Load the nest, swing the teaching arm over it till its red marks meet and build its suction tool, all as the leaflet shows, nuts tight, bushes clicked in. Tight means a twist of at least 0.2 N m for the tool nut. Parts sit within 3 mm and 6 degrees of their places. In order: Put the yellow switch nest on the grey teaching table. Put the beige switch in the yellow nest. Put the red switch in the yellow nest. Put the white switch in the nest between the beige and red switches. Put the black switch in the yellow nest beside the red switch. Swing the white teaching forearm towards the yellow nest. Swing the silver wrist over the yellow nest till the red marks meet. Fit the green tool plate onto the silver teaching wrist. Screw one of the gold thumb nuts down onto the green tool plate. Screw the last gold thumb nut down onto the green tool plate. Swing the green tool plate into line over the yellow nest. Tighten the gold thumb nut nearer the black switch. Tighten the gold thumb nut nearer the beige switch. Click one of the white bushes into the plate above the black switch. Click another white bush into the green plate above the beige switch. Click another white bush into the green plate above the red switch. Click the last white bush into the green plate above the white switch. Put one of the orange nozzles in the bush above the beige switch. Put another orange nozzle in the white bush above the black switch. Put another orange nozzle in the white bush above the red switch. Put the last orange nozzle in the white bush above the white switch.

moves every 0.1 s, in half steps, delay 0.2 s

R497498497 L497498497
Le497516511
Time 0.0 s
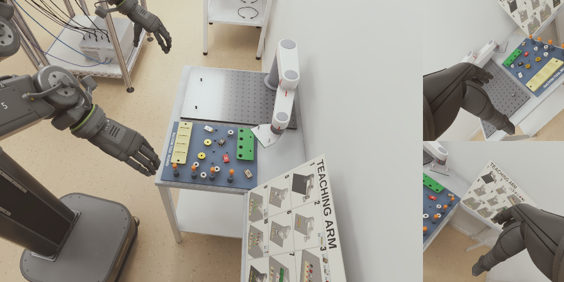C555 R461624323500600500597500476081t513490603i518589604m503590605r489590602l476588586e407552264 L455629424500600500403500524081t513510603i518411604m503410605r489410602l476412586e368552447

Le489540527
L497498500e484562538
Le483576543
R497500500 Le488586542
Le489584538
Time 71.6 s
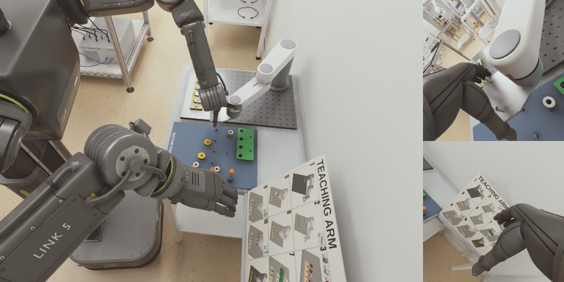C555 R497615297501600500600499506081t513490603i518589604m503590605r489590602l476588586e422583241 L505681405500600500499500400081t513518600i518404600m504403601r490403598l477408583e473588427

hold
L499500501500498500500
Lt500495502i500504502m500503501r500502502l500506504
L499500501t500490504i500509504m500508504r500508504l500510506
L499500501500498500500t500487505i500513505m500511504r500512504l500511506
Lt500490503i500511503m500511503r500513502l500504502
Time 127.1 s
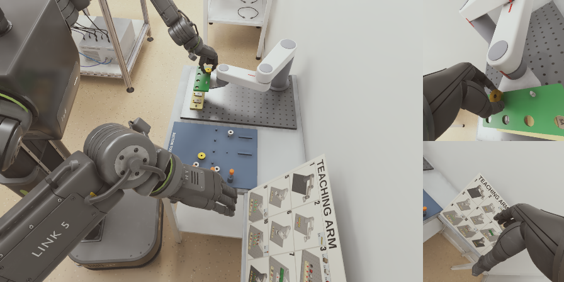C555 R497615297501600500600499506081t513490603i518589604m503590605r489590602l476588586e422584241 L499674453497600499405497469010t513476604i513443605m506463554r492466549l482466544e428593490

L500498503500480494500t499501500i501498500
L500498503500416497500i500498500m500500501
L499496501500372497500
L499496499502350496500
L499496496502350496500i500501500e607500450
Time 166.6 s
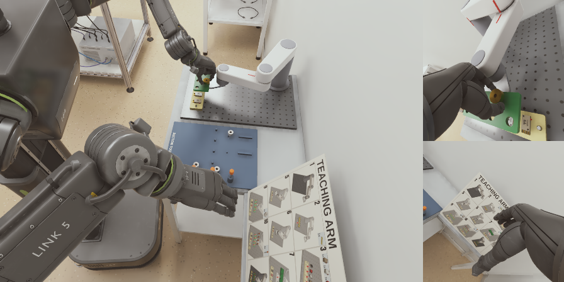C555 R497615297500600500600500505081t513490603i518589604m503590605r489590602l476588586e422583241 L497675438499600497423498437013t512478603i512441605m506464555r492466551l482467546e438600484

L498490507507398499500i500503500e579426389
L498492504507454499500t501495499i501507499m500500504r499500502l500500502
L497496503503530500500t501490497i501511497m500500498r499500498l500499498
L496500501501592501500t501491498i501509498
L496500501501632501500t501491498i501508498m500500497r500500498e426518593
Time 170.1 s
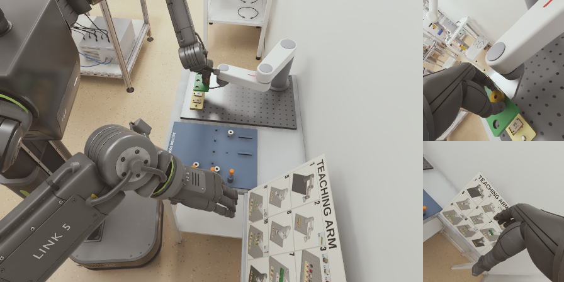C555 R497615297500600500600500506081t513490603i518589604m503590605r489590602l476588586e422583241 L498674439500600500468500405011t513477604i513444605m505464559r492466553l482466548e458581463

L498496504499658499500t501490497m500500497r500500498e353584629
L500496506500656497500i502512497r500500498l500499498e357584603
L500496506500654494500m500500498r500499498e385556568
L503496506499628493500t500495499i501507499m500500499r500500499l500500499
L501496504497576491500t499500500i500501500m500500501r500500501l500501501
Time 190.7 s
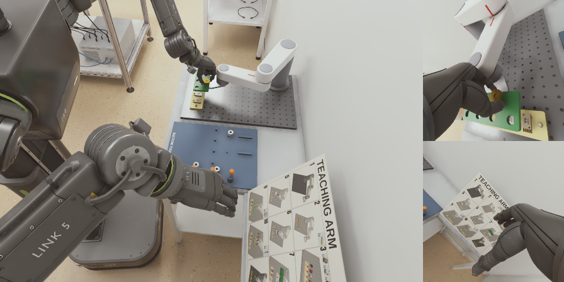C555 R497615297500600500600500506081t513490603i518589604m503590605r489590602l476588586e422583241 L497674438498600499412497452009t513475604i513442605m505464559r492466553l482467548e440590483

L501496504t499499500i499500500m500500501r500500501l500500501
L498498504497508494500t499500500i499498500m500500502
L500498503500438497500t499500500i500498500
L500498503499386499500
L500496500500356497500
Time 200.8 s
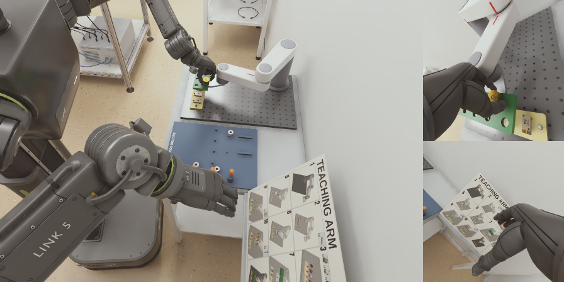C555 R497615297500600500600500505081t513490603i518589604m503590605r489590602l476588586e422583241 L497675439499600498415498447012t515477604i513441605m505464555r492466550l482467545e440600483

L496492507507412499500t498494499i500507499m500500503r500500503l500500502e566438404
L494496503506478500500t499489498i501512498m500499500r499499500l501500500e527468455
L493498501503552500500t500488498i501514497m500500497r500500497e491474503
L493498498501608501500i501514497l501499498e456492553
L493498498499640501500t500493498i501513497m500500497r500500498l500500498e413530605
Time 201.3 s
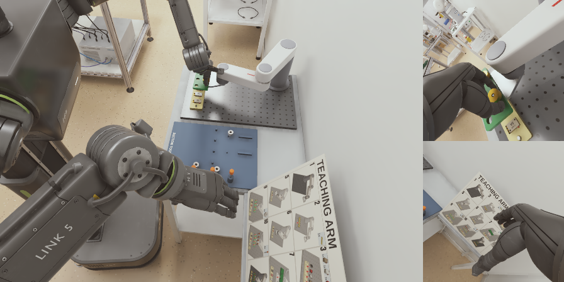C555 R497616297500600500600500506081t513490603i518589604m503590605r489590602l476588586e422584241 L498675439501600499479500402011t513474603i513439606m505464561r492466554l482467549e458583463

L493498498499654501500t499492497r500500498l500500498e378566630
L494498503500658500500i501512497m500500497r500500498l500500498e354582634
L497496508500658497500i501511497r500500498e355580608
L498494510500654494500m500500498r500500498l500499498e371566579
L503494511499640493500t499497499i500504499l500500499e410540547
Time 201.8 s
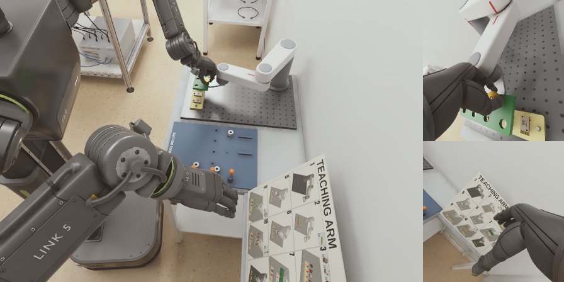C555 R497615297500600500600500506081t513490603i518589604m503590605r489590602l476588586e422584241 L498675438498600499411497454002t515468602i513445605m505463556r492466550l482467546e442589481

L503494509497594491500t499500500i500498501r500500501
L503496509497538491500t499502500i499495501m500500501l500500501
L500498506499464496500t498504501i500494501l500500501
L500498506501406499500t497504501i500495501
L499498501500366497500t497505501
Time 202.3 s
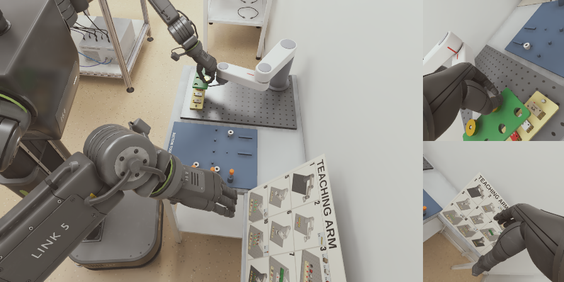C555 R497615297500600500600500506081t513490603i518589604m503590605r489590602l476588586e422583241 L498675438498600500405498531000t517466601i514451603m505463554r492467549l482466544e425597491

L497498500502350496500i500499500e582528458
L499496499500352494500t498505501e606496440
Re501502501 L499496499500364497500t499502501e628438414
L499494501503366500500t499502500m500500501l500500501e637392383
L500492506506358500500t500501500e632380360
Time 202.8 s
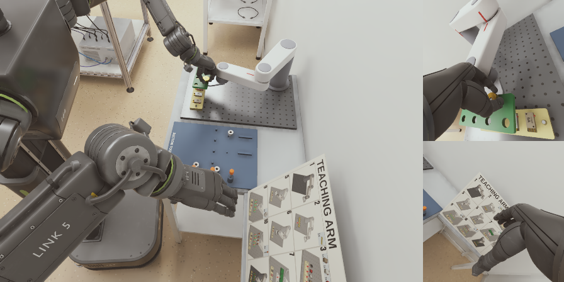C555 R497615297500600500600500506081t513490603i518589604m503590605r489590602l476588586e422583241 L497675439499600498412498453005t515471602i514445604m505463555r492466550l482466545e436601486

L497492508508372500500t498504502i499501501m500500507r500500505l500501505e604404368
L494494506t499500501i499501500m500500506l501501504e562442411
L491496503506484500500t499494500i499506499m500500502r500499502l501500501e524466458
L489498503501558501500t501489497i500511497m500500497r500500498l501500498e489474505
L487498501500612503500m500500497e449496562
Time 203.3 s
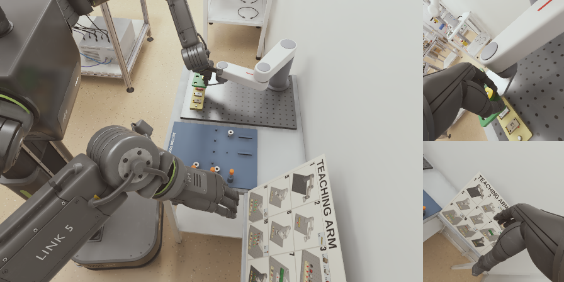C555 R498616297500600500600500505081t513490603i518589604m503590605r489590602l476588586e422584241 L499675438501600499477499403010t513475604i514442606m505464561r492467554l482467549e458584464

L489498500499642501500t499507501i498501500m500500503r500500502l500500502e410534608
L493498498499654501500r500500502l500500502e375570633
L498498504499660499500t499510503m500500503e353586629
L503496509500658497500r499500501l500500501e352582608
L504494510500654494500e377564576
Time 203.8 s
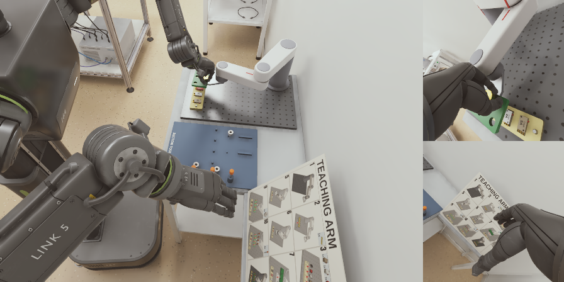C555 R497615297501600500600499506081t513490603i518589604m503590605r489590602l476588586e422584241 L497675438498600499422498437005t513472603i513446605m505464561r492466554l482467549e447586476

Re501494501 L503494509499636493500t500504500i500497500e417532543
L501494507497590491500t500504500i500496500e453518523
L500496503497532491500
L499496501499458496500
L499496501499400499500
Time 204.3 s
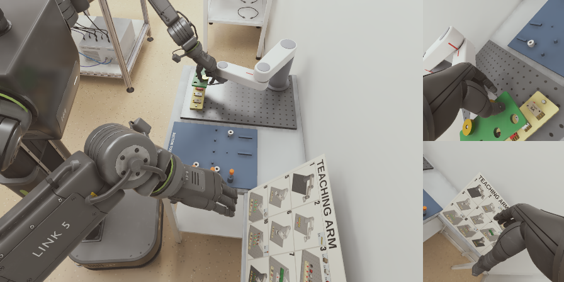C555 R497615297500600500600500505081t513490603i518589604m503590605r489590602l476588586e422583241 L498675439498600501404497528013t513479605i513442605m506464562r491466555l482467550e426596490

L499496499500364497500
L500496497502350496500e589520454
L499494496502354496500e609492438
Re501498501 L500492497503364497500e628432411
L500492503504364499500e639390379
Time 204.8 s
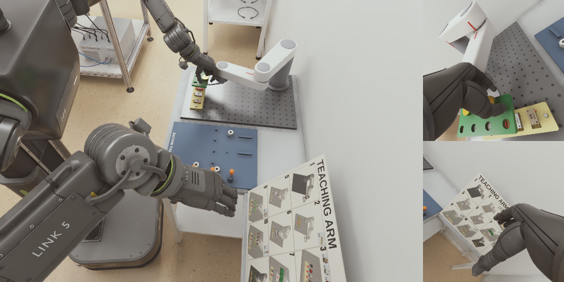C555 R497615297500600500600500505081t513490603i518589604m503590605r489590602l476588586e422583241 L497675439498600499404498471016t513481605i513441605m506464562r491466555l482467550e432601488

L500494506507356499500e634382356
L500494506507372499500e601410371
L497494506507414499500
L496494504
hold
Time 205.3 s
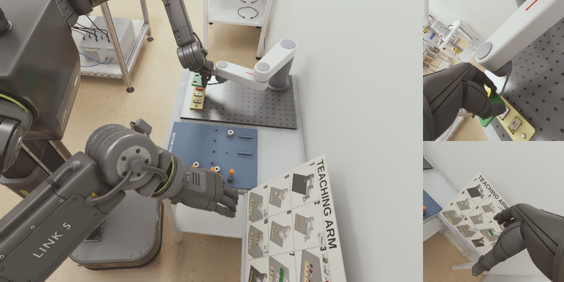C555 R497615297500600500600500505081t513490603i518589604m503590605r489590602l476588586e422583241 L498675438499600497461497408016t513481605i513441605m505464562r491466555l482467550e456586467

hold
hold
hold
hold
L481496526501506501500t500496500i498504500
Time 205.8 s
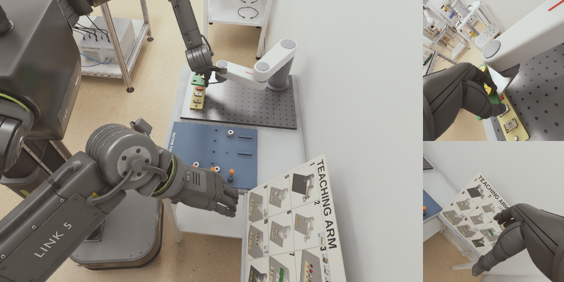C555 R497615297500600500600500505081t513490603i518589604m503590605r489590602l476588586e421583241 L498675439501600499487499401016t513481605i515439606m505464562r491466555l482467550e459583462

L473494547503516503500e472486535
L473494547503548503500i498504500e461480546
L478494532500584503500t500495499i498505499e449482554
L483494514500610503500t500491497i499510497m500500498r500499498l500500498e432498573
L489496505500622503500t500501500i499503499m499500500r500500501l501500500e413522588
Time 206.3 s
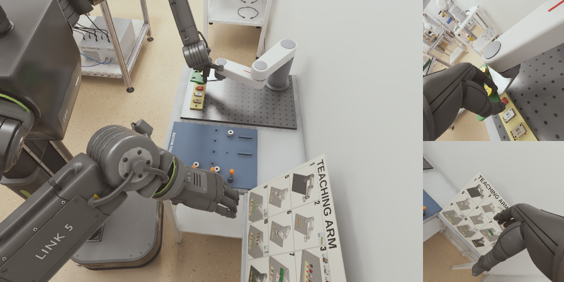C555 R498616297500600500600500505081t513490603i518589604m503590605r489590602l476588586e421583241 L497675443500600500481500402013t513477605i515441606m505464562r491466555l482467550e456582466

L493498501499628501500t500503501i499501500m500500501r500500501l500500501e389552603
L499498501500630500500i499497501l500500501e372574603
L500498503499630499500e368576590
L500496506500624497500t500503500i500497500e378570569
L498496507500586494500t500505500i500495500
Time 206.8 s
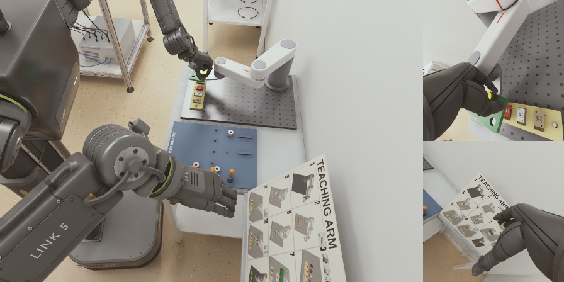C555 R497615297501600500600499506081t513490603i518589604m503590605r489590602l476588586e422583241 L495675445497600500414498449009t513476605i513446605m505464562r491466556l482467550e438586483

L500496506500536494500e453538523
Re503500500 L500496503500474494500e493536504
L499498501500424497500
L497498500500392497500
L497498497503380497500e589512457
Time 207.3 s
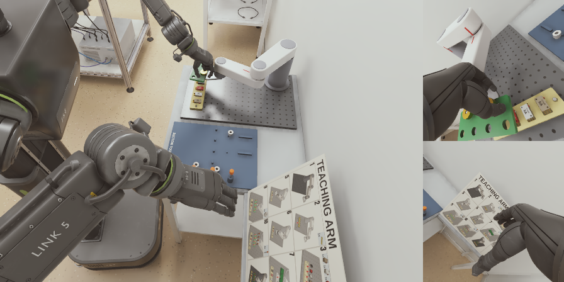C555 R497615297500600500600500506081t513490603i518589604m503590605r489590602l476588586e422583241 L495674446498600501400498497016t513480605i513441605m506464563r491466556l482467550e423597491

Re500500500 L497498494503382497500e610472439
L497496494503388497500e624428415
L499494501504388499500e624398395
L501490507506382500500e615398383
L501490510507400499500t500496500i500504500e586424399
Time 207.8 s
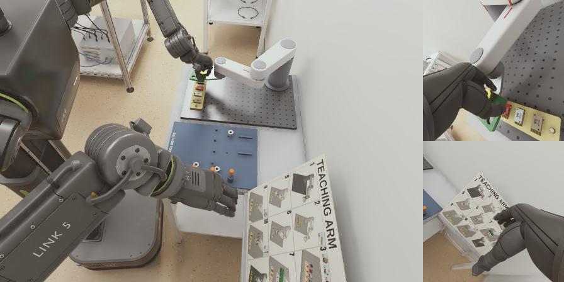C555 R497615297500600500600500505081t513490603i518589604m503590605r489590602l476588586e422583241 L495675445499600498432498426017t513481605i513440605m506464563r491466556l482467550e440596483

L497492508506440500500t500494499i499504499m500500499r500500499e548458437
L493494504504498499500t501489498i500508498m500500498r500500498l500500498e515474475
L493498504500554500500t501487496i500510497m500500497r500500497l501500498e484482512
L494498503500596500500t501490497i500508498m500500497l501500498e458488543
L499498501499618501500t500494498m500500497r500500498l501499498e430506572
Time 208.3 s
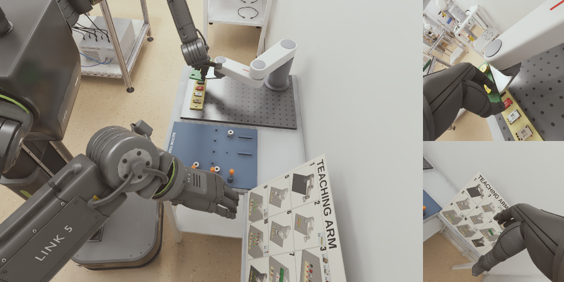C555 R497616297500600500600500505081t513490603i518589604m503590605r489590602l476588586e422583241 L495674445499600500480500402008t513475604i514446604m506464562r491466555l482467550e455582467

L499498499499626501500t499509503i499493503m500500502r500500502l500500502e403536595
L497498500499628501500m500500502r500500502l500500501e379564605
L499498501499630499500e367574599
L498498504499630496500m500500502r500500501l500500501e369576580
L500496506500606494500t500506500i499495500r500500501e394562557
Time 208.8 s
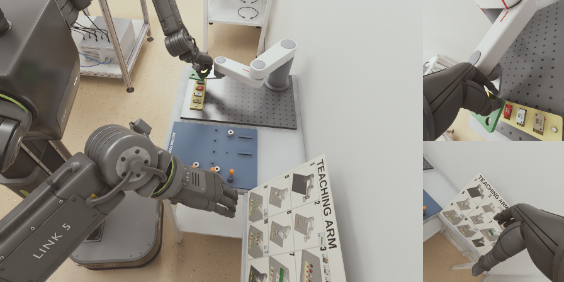C555 R497615297500600500600500506081t513490603i518589604m503590605r489590602l476588586e422583241 L495675445497600500419498442005t513473604i513447605m506464561r491466554l482467549e441585481

L500496508500562494500
L500496506500504494500e474534514
Re503500500 L500496503500446497500i500498500e513534496
L497498500500406497500
L497498497500382497500e579518464
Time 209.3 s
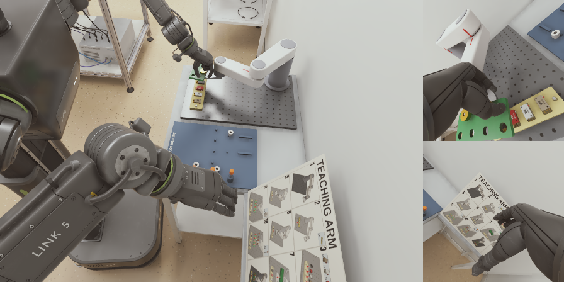C555 R497615297500600500600500506081t513490603i518589604m503590605r489590602l476588586e422583241 L495674446499600501400499497015t513480604i512441606m506464562r491466555l482467550e423596491

L496498496500378497500e600496449
Re501500501 L497496494501384499500e619446428
L499494499504390499500e625410405
L501492504506386500500e623398386
L501492507507384499500e603416388
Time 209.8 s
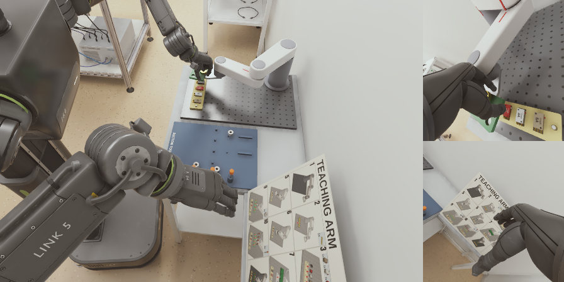C555 R497615297500600500600500505081t513490603i518589604m503590605r489590602l476588586e422584241 L495675445499600498427498432016t513481604i513440606m506464562r491466555l482467550e437598485

L501492507507412499500e570444414
Le538472450
L494496506503478500500
L494498506i498498500
Li498497500
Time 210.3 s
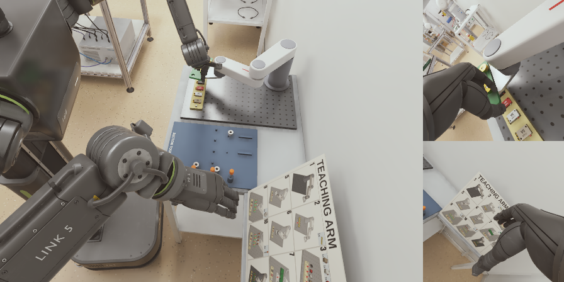C555 R498616297500600500600500505081t513490603i518589604m503590605r489590602l476588586e422584241 L496675445499600500484500401015t513481604i514442605m506464562r491466555l482467550e455583467

Li498496500
Li498496500
L494490503i497495500
L494476503499500499500e493480501
L496468504e492472500
